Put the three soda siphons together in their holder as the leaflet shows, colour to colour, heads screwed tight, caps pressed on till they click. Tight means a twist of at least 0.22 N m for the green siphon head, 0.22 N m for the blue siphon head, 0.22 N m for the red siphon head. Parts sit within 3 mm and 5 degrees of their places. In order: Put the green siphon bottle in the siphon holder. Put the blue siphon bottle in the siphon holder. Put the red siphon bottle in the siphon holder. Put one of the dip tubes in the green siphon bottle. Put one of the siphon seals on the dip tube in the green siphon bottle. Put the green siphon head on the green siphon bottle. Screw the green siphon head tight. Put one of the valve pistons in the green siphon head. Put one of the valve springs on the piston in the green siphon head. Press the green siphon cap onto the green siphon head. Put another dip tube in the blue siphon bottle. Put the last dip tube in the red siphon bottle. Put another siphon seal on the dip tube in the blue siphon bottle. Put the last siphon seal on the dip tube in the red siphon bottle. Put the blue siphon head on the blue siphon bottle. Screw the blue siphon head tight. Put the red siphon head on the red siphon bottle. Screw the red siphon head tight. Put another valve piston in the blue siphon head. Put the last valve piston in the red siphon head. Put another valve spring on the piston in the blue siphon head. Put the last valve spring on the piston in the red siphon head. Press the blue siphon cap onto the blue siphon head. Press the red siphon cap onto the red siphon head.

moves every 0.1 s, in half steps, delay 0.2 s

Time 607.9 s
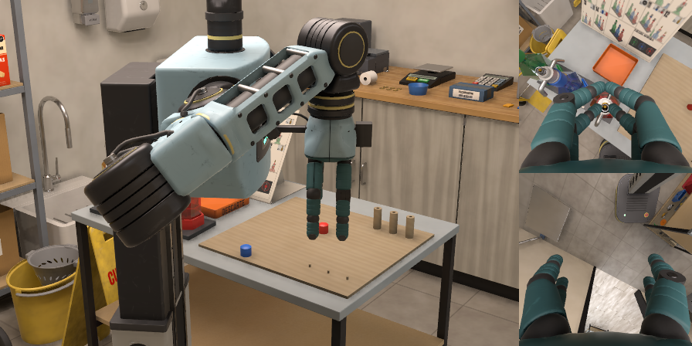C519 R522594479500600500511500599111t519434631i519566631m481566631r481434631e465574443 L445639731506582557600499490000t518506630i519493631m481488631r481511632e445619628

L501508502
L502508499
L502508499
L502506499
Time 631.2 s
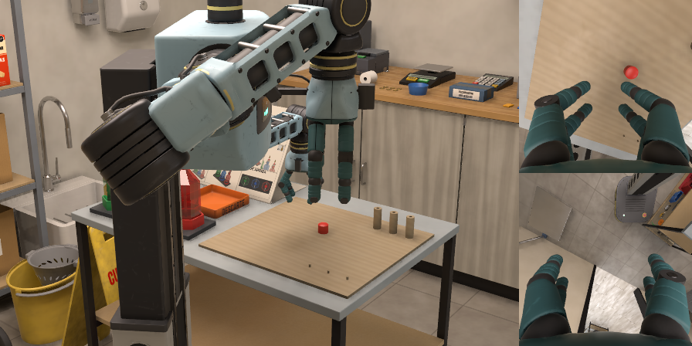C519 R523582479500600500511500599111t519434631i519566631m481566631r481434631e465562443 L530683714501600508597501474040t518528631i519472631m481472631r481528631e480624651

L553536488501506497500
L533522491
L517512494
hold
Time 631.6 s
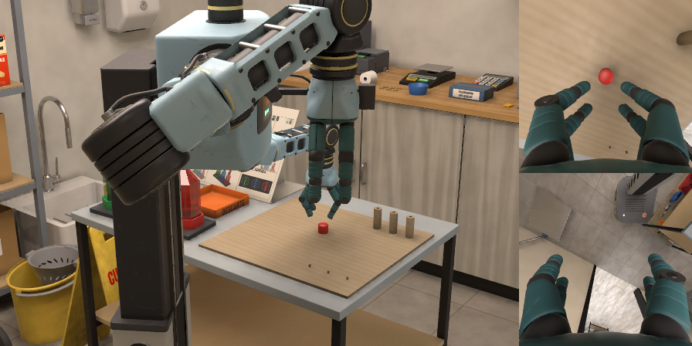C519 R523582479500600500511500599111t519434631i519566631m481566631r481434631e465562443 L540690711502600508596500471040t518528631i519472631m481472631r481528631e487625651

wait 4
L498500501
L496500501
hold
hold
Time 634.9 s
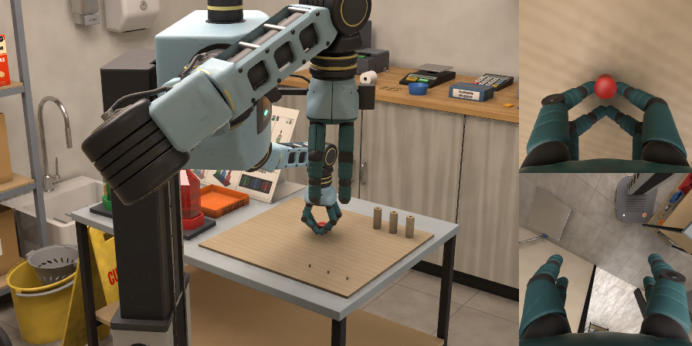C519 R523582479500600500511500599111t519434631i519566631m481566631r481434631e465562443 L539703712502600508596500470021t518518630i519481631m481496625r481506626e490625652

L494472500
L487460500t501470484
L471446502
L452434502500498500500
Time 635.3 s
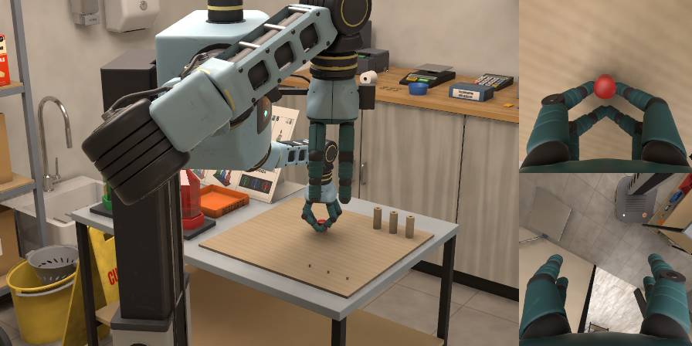C519 R523582480500600500511500599111t519434631i519566631m481566631r481434631e465562443 L538699712502600508596500470021t518518629i519481631m481496625r481506626e489625651

L427426502500496500500e434490487
L408420504500494500500
L393418503498492501500
L387418505498492501500
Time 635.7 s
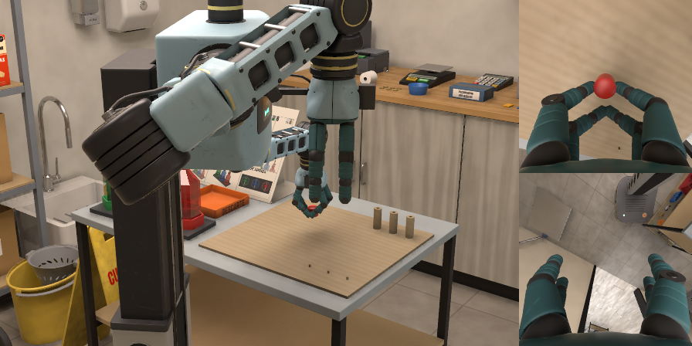C519 R523582479500600500511500599111t519434631i519566631m481566631r481434631e465562443 L528687712503600509596500472021t519518629i519481631m481496625r481506626e479624649

L383420505498492501500
L381420506498492501500
L381420506499492503500e432470481
L381420506499492503500
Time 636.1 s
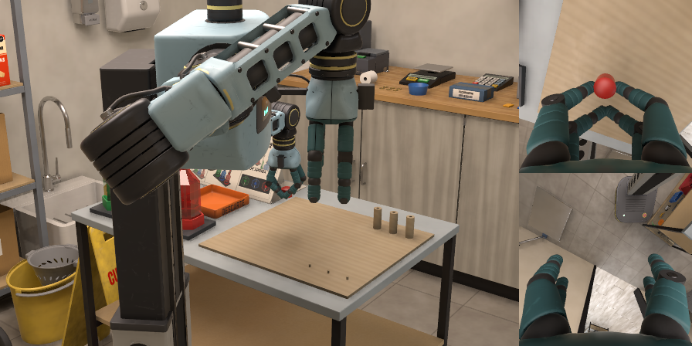C519 R523582479500600500511500599111t519434631i519566631m481566631r481434631e465562443 L509674713503600508597499477021t519518629i519481631m481496625r481506626e467621645

L381422506499494503500
L379422506498494501500
L379422506500492500500
L379422506500492500500
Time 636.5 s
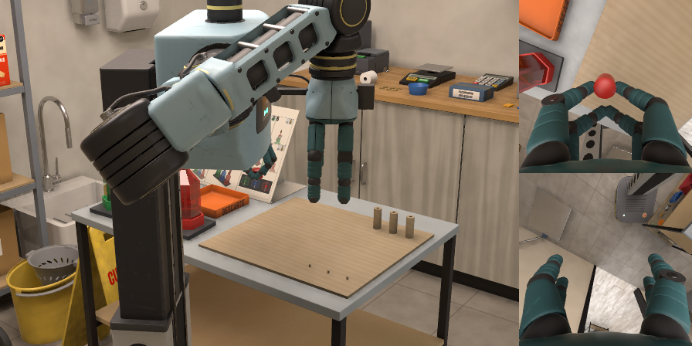C519 R523582479500600500511500599111t519434631i519566631m481566631r481434631e465562443 L490661715502600508598500480021t519518629i519481631m481496625r481506626e457616642

L379422506499492503500
L381422506499492503500
L381426506498492501500
L381434506500492500500e457456498
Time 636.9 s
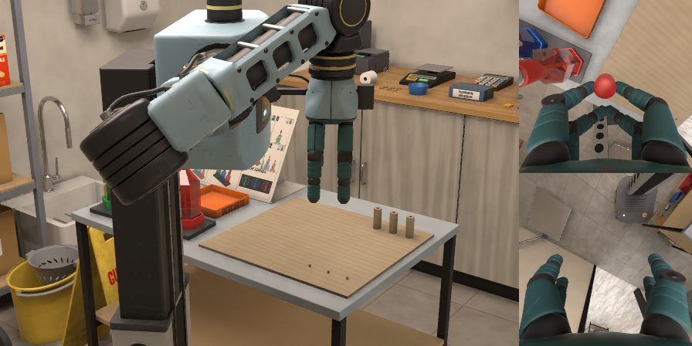C519 R522582479500600500511500599111t519434631i519566631m481566631r481434631e465562443 L470647716501600509599500485021t519518629i519481631m481496625r481506626e449610640

L390446507500494500500
L402462505501494502500t499470485i501546467
L427478504
L450492503501496502500
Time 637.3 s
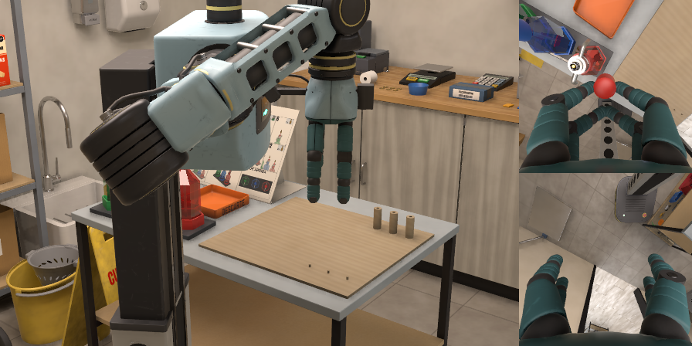C519 R522582479500600500511500599111t519434631i519566631m481566631r481434631e465562443 L451638717502600508599499489021t519518629i519481631m481496625r481506626e443603639

L473498501
L487500500
hold
L498500501
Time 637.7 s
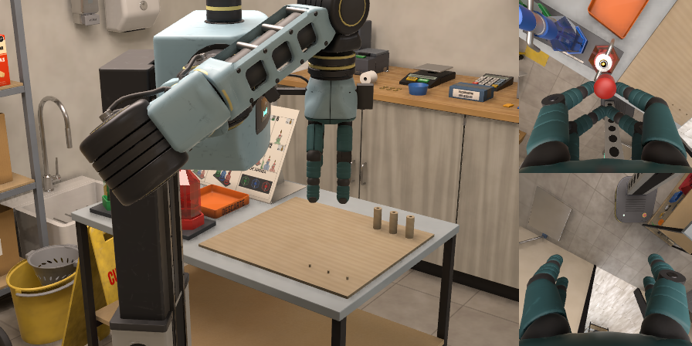C519 R522582479500600500511500599111t519434631i519566631m481566631r481434631e465562443 L444637717501600509600500490021t518518630i519481631m481496625r481506626e441602639

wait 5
L504500501
hold
hold
hold
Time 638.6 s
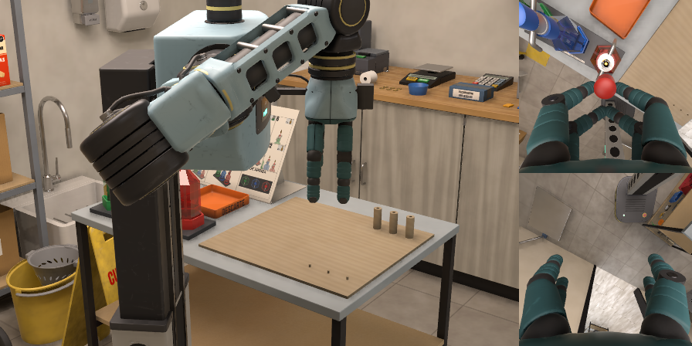C519 R522582479500600500511500599111t519434631i519566631m481566631r481434631e465562443 L444637717501600509600500490021t518518630i519481631m481496625r481506626e441602639

L504502511
L505502521499500503500
L506504534499500504500
L507508538502500506500
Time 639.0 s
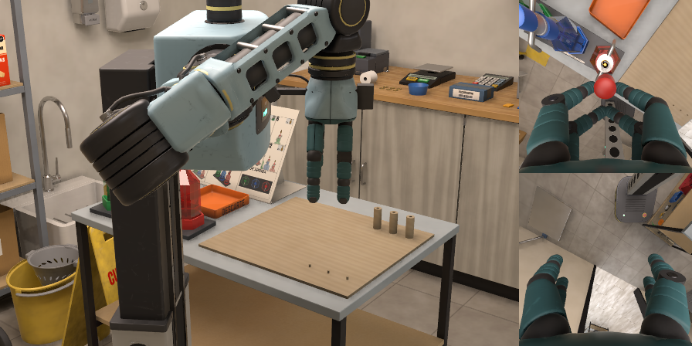C519 R522582479500600500511500599111t519434631i519566631m481566631r481434631e465562443 L444637719501600509600500490021t518518630i519481631m481496625r481506626e442601640

L504512530
L502514518
L502516506
L503516501
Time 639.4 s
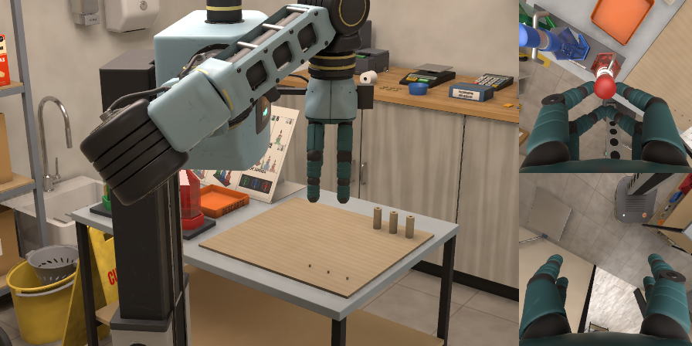C519 R522582480500600500511500599111t519434631i519566631m481566631r481434631e465562443 L445639724499600509600502490021t518518630i519481631m481496625r481506626e442601645

L502516499
L500514500
L500512500
L502508499
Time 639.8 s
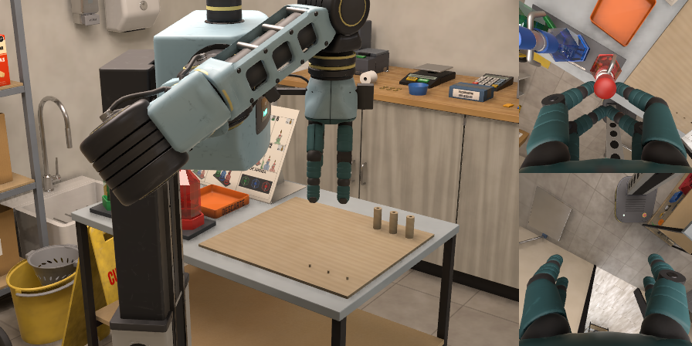C519 R522582479500600500511500599111t519434631i519566631m481566631r481434631e465562443 L445641724498600509600503490021t518518630i519481631m481496625r481506626e443602644

hold
L504502501
L503502501
hold
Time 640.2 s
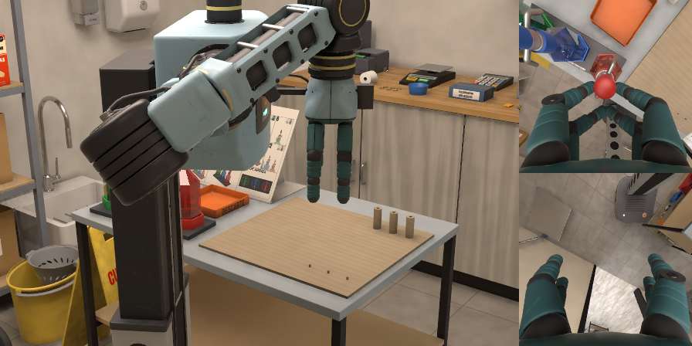C519 R522582479500600500511500599111t519434631i519566631m481566631r481434631e465562443 L445642724498600510600503490021t518518630i519481631m481496625r481506626e443602644

L501504502
L501506502
L500510500
L500512500
L501514502
L501516502
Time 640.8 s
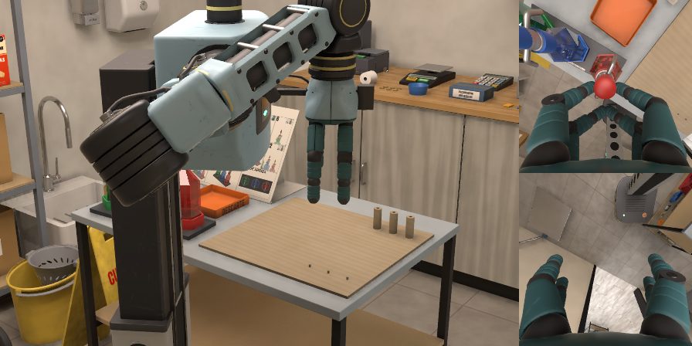C519 R522582479500600500511500599111t519434631i519566631m481566631r481434631e465562443 L445642724498599510599503490021t518518630i519481631m481496625r481506626e443602644

hold
hold
hold
L501512502
L501510502
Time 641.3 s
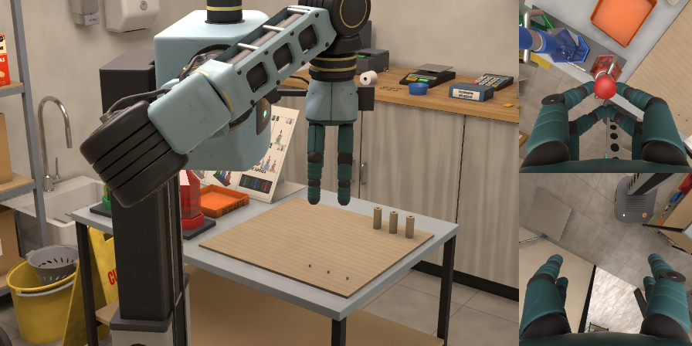C519 R523582479500600500511500599111t519434631i519566631m481566631r481434631e465562443 L445643724498599511599503490021t518518630i519481631m481496625r481506626e443603644

L501504502
L501500502
L501498502
L501496502
L500496500
L500496500
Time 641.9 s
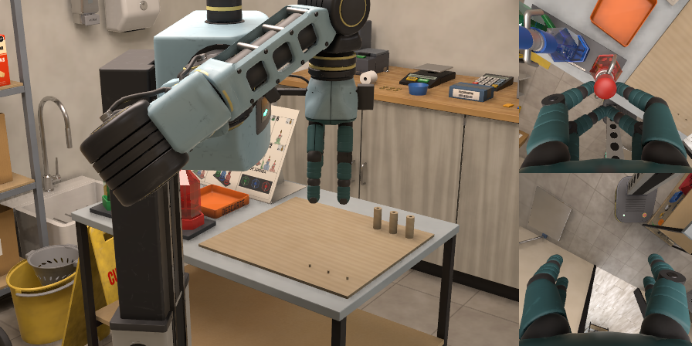C519 R522582479500600500511500599111t519434631i519566631m481566631r481434631e465562443 L445642724498599510600503490021t518518630i519481631m481496625r481506626e443602644

hold
hold
L500500500
hold
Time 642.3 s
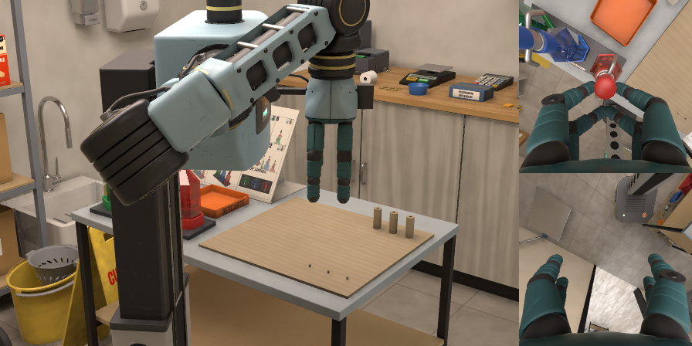C519 R522582479500600500511500599111t519434631i519566631m481566631r481434631e465562443 L445642724498600510600503490021t518518630i519481631m481496625r481506626e443602644

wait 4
L500502500
Lt501470485i500546466
L500504500
L500504500
hold
L500504500
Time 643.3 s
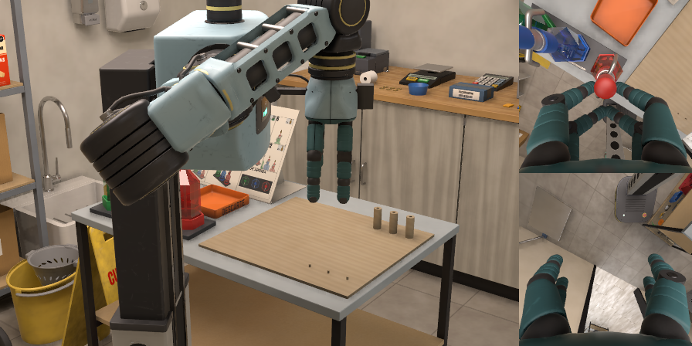C519 R522582479500600500511500599111t519434631i519566631m481566631r481434631e465562443 L445642724498600510600503490021t519518630i519481631m481496625r481506626e443602644

hold
L502504499
L502506499
L502508499
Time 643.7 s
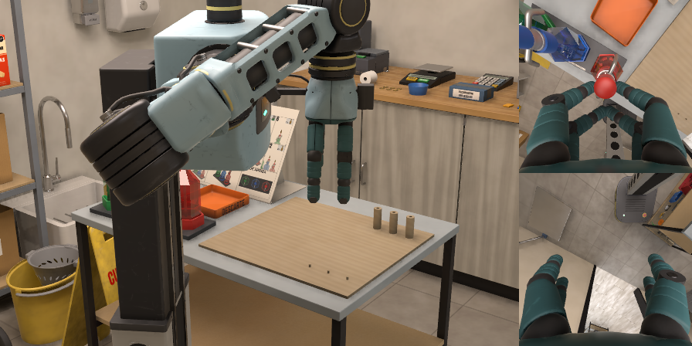C519 R522582479500600500511500599111t519434631i519566631m481566631r481434631e465562443 L444642724498600510600502490021t519518630i519481631m481496625r481506626e443602644

L501508502
L501508502
L500508500
L502508499
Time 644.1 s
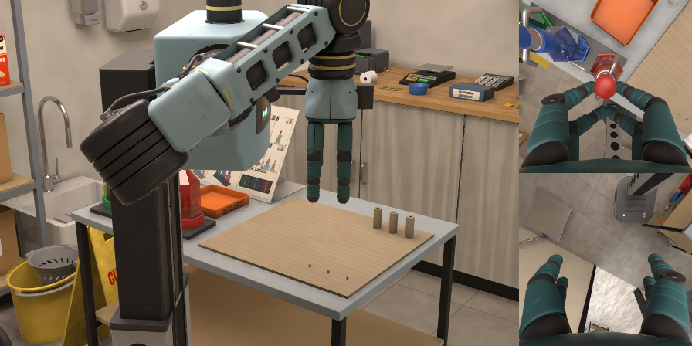C519 R522582480500600500511500599111t519434631i519566631m481566631r481434631e465562443 L445643724498600510600502490021t519518630i519481631m481496625r481506626e443603644

hold
hold
hold
L501508502
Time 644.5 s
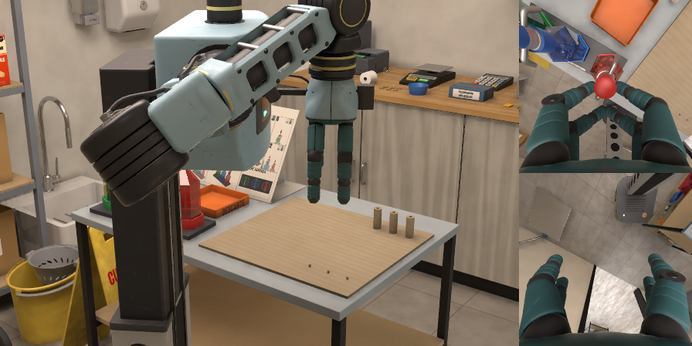C519 R522582479500600500511500599111t519434631i519566631m481566631r481434631e465562443 L445644724498599510600503490021t519518630i519481631m481496625r481506626e444603644

L501510502
L501514502
L501516502
L501516502
L501516502
